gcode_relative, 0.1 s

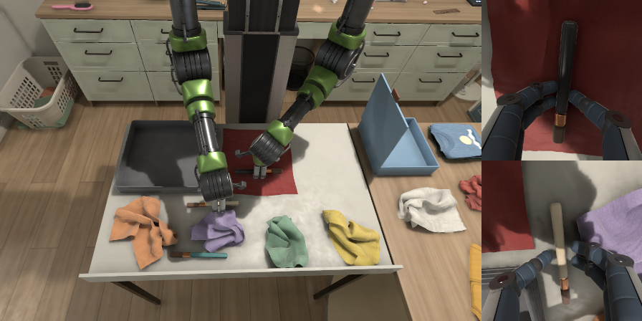R 387 -144 26, 5 0 -100, 100 2 5, 24, tips 0 -21 146, 12 20 146, -12 20 147. L 261 -4 18, 2 0 -100, -100 1 -2, 14, tips 0 17 145, 12 -14 146, -12 -14 146. Base. Camera 780 -110 868, -55 4 -83, 3 100 3

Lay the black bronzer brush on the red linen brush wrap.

T1 G91 G1 X-0.3 Y0.0 Z-0.7 A0.0 B0.0 C0.0 S23.9
T2 G91 G1 X0.0 Y0.0 Z0.0 A0.0 B0.0 C0.0 S0.0
T2 M100 (thumb) 0.0 4.5 1.5
T2 M100 (index) 0.0 -3.6 1.0
T2 M100 (middle) 0.0 -3.6 1.0
